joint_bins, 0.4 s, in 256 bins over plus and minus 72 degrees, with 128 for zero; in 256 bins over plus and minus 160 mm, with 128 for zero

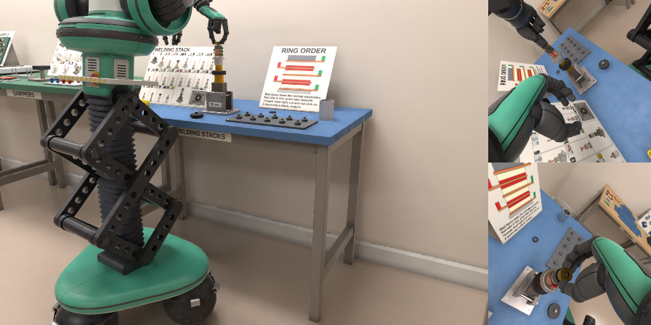R joints 130 10 -113 91 103 -107 148, 470 -47 1043, 1 0 -100, 20 -98 0, 19, tips 15 28 124, 24 63 125, 6 62 126, -10 43 56, -22 42 51. L joints 75 61 -49 101 113 -90 -50, 455 217 1040, 0 0 -100, 0 100 0, 36, tips 15 -21 124, 24 -73 126, 6 -72 125, -10 -40 66, -21 -39 60. Torso joints 239. Base. Camera -790 -1147 1049, 76 58 -30, 61 -79 -1

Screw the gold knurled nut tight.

127 127 128 126 129 127 129 65 127 120 129 128 132 128 128 133 129 128 128 128 128 128 128 128 128 128 128 128 128 128 96 128 128 128 128 128 128 128 128 128 128 128 128 128 128 128 128 128 128 128
